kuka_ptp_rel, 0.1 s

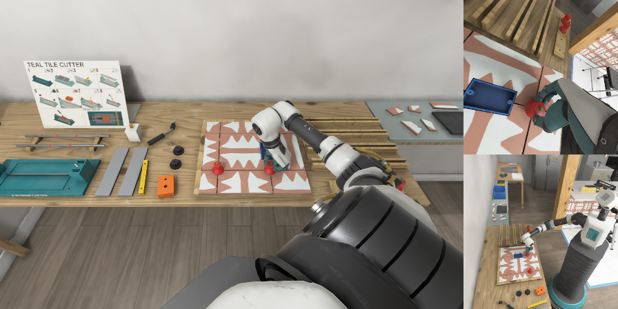R joints 4 53 82 -141 105 -43, 330 -490 51, 23 15 -96, -80 -54 -27, 23, tips 13 25 124, 24 63 126, 5 63 125, -10 42 57, -22 41 51. Torso joints 440. Base. Head -40 50. Camera 49 -55 706, 49 -41 -77, -64 -77 0

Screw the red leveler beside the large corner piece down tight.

PTP_REL {A1 1.56, A2 -0.68, A3 -2.62, A4 1.82, A5 1.18, A6 8.69}
GRIP(8.1)
